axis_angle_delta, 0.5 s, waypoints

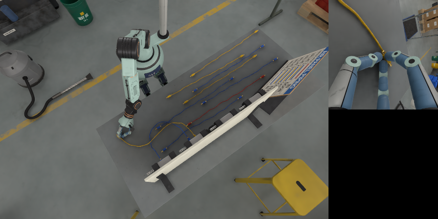R 379 -441 867, 29 -71 -64, -67 -63 39, 7, tips 0 -11 146, 11 6 147, -10 6 147. Base. Camera 844 -285 2083, -35 13 -93, 54 84 -8

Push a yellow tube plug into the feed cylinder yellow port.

position: 1.4 -3.0 -0.2; rotation: 0.03 -0.03 1.00 18.3; gripper: 1.1; thumb: 0.0 -0.5 0.2; index: 0.0 0.1 -0.1; middle: 0.0 -0.1 0.0
